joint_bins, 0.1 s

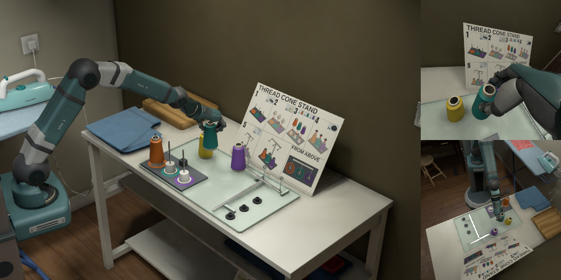R joints -3 32 92 12 39, 734 67 181, 21 39 -90, 89 -46 0, 37, tips 15 19 124, 23 71 125, 5 71 125. Torso joints 554. Base. Camera -206 -1654 1274, 41 76 -50, 87 -49 -1

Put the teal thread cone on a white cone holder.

127 118 132 134 129 59 128 128 128 128 128 128 128 128 128 128 128 128 128
